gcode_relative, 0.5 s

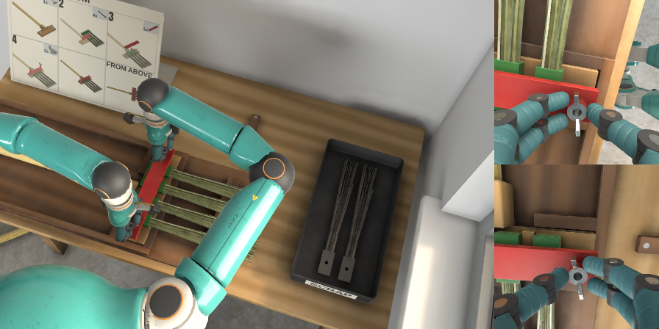R 518 -135 68, 0 1 -100, 99 -11 0, 14, tips 0 -16 146, 12 14 146, -12 18 146. L 315 -87 65, 0 0 -100, -99 10 0, 16, tips 0 17 146, 12 -15 146, -12 -16 146. Base. Camera -141 -347 1269, 47 0 -88, 7 -100 4

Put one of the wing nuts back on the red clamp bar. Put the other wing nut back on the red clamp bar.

T1 G91 G1 X12.1 Y2.9 Z3.0 A0.0 B0.0 C0.0 S53.0
T1 M100 (thumb) 0.0 -20.0 0.2
T1 M100 (index) 0.0 16.3 1.2
T1 M100 (middle) 0.0 12.9 0.0
T2 G91 G1 X10.9 Y3.0 Z3.7 A0.0 B0.0 C0.0 S52.6
T2 M100 (thumb) 0.0 18.0 0.7
T2 M100 (index) 0.0 -15.3 1.0
T2 M100 (middle) 0.0 -15.2 1.0
